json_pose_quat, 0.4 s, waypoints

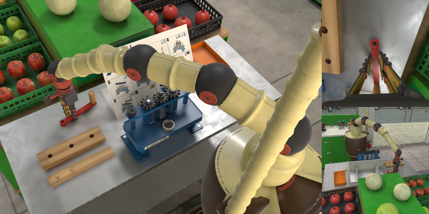R 732 384 22, 0 0 -100, 99 16 0, 22. Base. Camera -172 575 1233, 48 -36 -80, -56 -83 3
{"arm": {"position": [0.732, 0.384, 0.022], "rotation": [0.002, -0.646, -0.763, 0.000], "gripper": 0.022}, "base": [0.000, 0.000, 0.000]}

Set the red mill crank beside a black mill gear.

{"arm": {"position": [0.706, 0.374, 0.150], "rotation": [0.001, -0.651, -0.759, 0.002], "gripper": 0.000}}
